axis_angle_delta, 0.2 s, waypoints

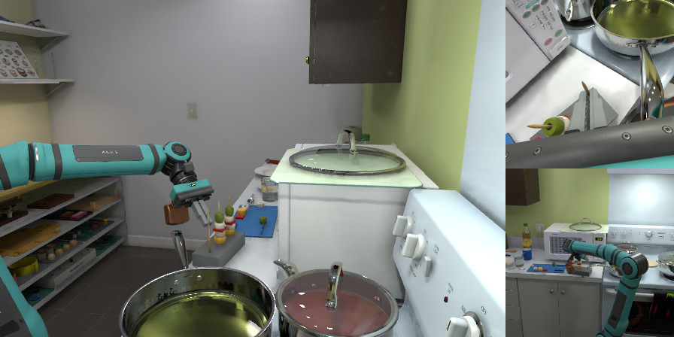R 469 139 125, 50 -56 -66, -75 -67 0, 3. Base. Camera 642 -783 491, -5 97 -23, 100 5 -2

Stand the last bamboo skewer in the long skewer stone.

position: 0.0 0.1 0.0; gripper: 4.2
base: 0.0 0.0 0.0
